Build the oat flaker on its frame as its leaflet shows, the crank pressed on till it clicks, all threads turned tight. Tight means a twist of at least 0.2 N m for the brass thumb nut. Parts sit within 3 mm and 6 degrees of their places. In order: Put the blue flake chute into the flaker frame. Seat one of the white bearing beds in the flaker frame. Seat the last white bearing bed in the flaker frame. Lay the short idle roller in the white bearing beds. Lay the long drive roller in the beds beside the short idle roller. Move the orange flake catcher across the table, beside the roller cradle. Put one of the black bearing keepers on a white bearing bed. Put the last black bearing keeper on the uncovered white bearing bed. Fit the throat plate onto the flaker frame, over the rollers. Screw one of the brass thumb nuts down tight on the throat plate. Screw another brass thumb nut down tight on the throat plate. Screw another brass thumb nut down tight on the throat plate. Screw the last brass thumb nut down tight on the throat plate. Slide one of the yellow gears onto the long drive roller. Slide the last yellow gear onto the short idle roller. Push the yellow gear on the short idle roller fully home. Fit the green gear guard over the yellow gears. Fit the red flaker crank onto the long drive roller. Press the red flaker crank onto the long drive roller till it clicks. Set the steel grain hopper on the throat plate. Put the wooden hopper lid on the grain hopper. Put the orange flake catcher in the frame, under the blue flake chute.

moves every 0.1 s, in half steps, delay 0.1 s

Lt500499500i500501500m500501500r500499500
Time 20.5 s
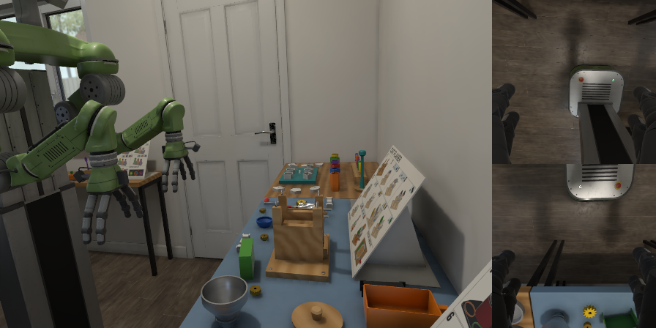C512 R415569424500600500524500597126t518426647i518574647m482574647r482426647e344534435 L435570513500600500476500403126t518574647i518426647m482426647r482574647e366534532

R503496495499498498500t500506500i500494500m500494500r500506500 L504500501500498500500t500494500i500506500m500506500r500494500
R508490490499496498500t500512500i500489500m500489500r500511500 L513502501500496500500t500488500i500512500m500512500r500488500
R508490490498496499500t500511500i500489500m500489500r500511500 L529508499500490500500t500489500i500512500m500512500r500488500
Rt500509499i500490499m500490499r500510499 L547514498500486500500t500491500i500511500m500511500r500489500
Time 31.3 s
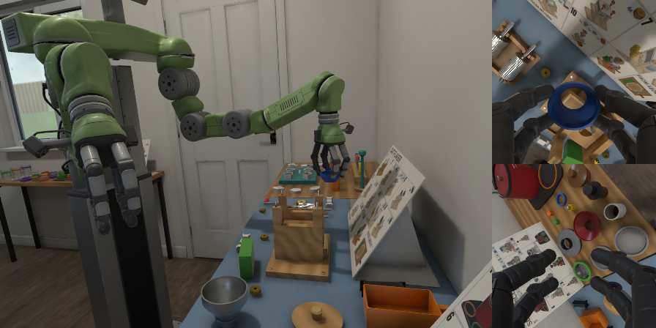C512 R454535347531581450458559569038t518473647i518527646m482527646r482473646e404533429 L558560475501600500544499410042t519529646i518470646m482470646r482530646e492521509

L411498430501420502500i501524493m501524493r501476493
L412504432501420502500i501524493m501524493r501476493
L420520440499430502500i501524493m501524492r501476493
L433542451499442502500i501524493m501524492r501476493
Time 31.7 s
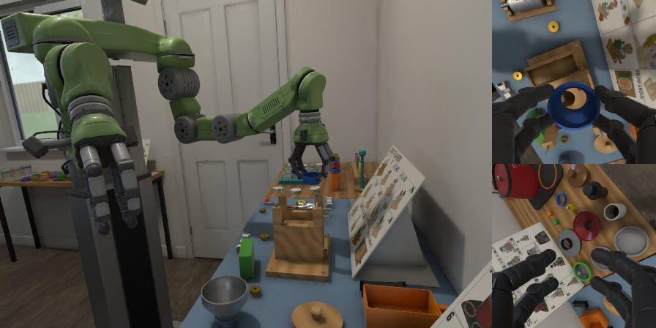C512 R454535346531581450458559569038t518473647i518527646m482527646r482473646e404533429 L541558462501600500584499445042t519529646i518470646m482470646r482530646e483524504

L457572470501462502500i501524493m501524493r501476493
L477590485501480502500i501524493m501524493r501476493
L493582496i501524493m501524493r501476493
L498562501498498501500i501524493m501524493r501476493
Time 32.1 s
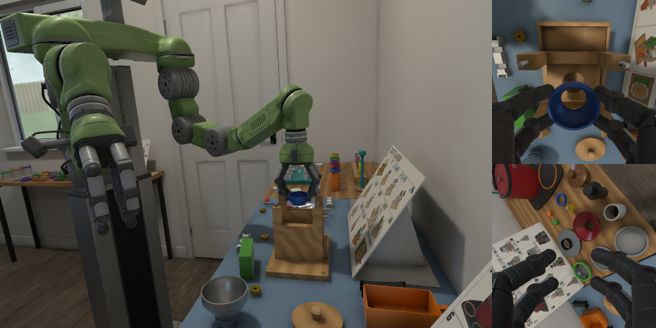C512 R454535346531581450458559569038t518473647i518527646m482527646r482473646e404533428 L531571454500600501596500473042t519529646i518471646m482470646r482530646e477536502

L499538502i501524493m501524493r501476493
L497524505i501524493m501524493r501476493
Li501524493m501524493r501476493
Li501524493m501524493r501476493
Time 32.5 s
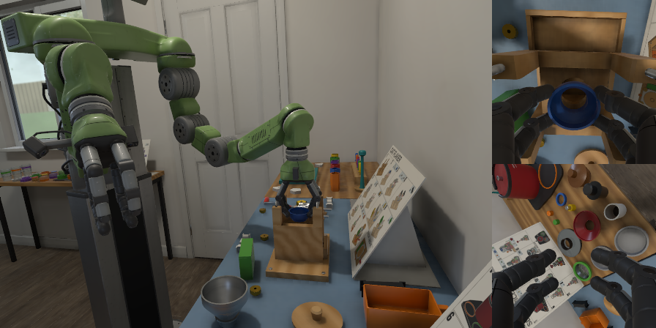C512 R454535346531581450458559569038t518473647i518527646m482527646r482473646e404533429 L531581454500600500596500474042t519529646i518471646m482470646r482530646e477543503

Li501524493m501524493r501476493
Li501524493m501524493r501476493
Li501524493m501524493r501476493
Li501524493m501524493r501476493
Li501524493m501524493r501476493
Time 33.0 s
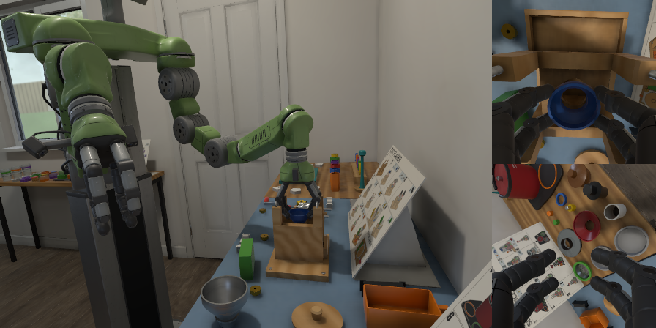C512 R454535346531581450458559569038t518473647i518527646m482527646r482473646e404533428 L531582454500600500596500473042t519529646i518471646m482470646r482530646e476543503

Li501524493m501524493r501476493
Li501524493m501524493r501476493
Li501524493m501524493r501476493
Li501524493m501524493r501476493
Li501524493m501524493r501476493
L499500504i501524493m501524493r501476493
Li501524493m501524493r501476493
L499504502i501524493m501524493r501476493
L499508502i501524493m501524493r501476493
L499512502i501524493m501524493r501476493
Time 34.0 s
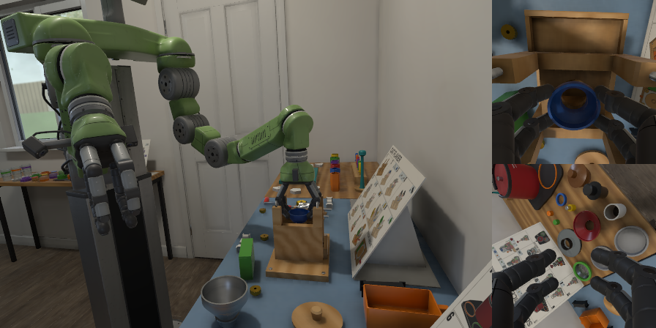C512 R454535346531581450458559569038t518473647i518527646m482527646r482473646e404533429 L531582454500600500596500473042t519529646i518471646m482470646r482530646e476543503

L499514502499500498500i501524493m501524493r501476493
L501518502i501524493m501524493r501476493
L498518501i501524493m501524493r501476493
L499516502i501524493m501524493r501476493
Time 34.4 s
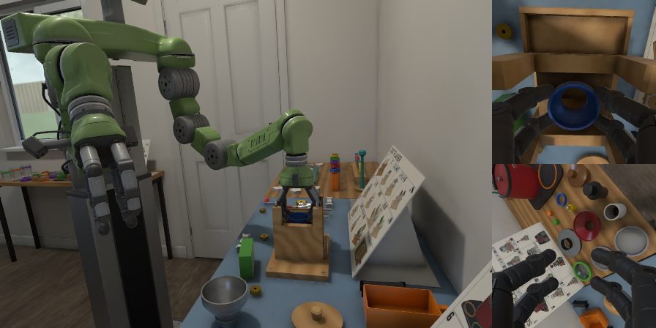C512 R454535346531581450458559569038t518473647i518527646m482527646r482473646e404533429 L531586454501600500596499473042t519529646i518471646m482470646r482530646e476545504

L499510502i501524493m501524493r501476493
L499506502i501524493m501524493r501476493
Li501524493m501524493r501476493
Li502524493m501524493r502476493
